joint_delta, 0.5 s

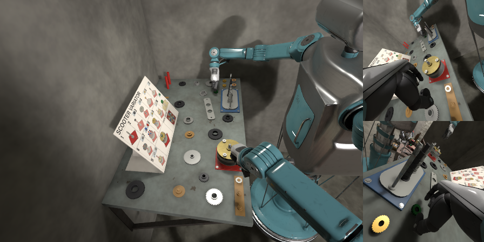R joints 52 52 -33 55 96 -93 -96, 479 -436 29, 0 1 -100, 5 100 1, 25, tips 16 19 107, 16 75 108, 6 43 74. L joints 76 81 -69 131 98 -56 -19, 373 239 163, 0 0 -100, -42 91 0, 14, tips 17 -27 106, 17 -68 108, 6 -44 74. Torso joints 309. Base. Camera 446 622 757, 20 -70 -69, -98 -16 -12

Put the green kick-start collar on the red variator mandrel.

R494491498486494510487501t500500501i500500500m500500499 L500500500500500500500501t499500500i500500500m500500500 B500500500
